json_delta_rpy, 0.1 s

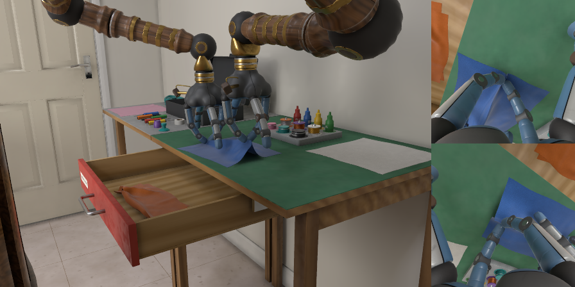R 593 190 884, 0 0 -100, 37 93 0, 195, tips 0 -139 160, 9 0 178, 0 139 161, -9 0 177. L 604 394 838, 0 0 -100, 37 93 0, 195, tips 0 139 160, 8 0 177, 0 -138 162, -11 0 179. Base. Camera -70 -560 1134, 58 78 -26, 80 -60 -3

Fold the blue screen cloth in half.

{"left": {"position": {"x": 0.0, "y": 0.0, "z": 2.0}}}
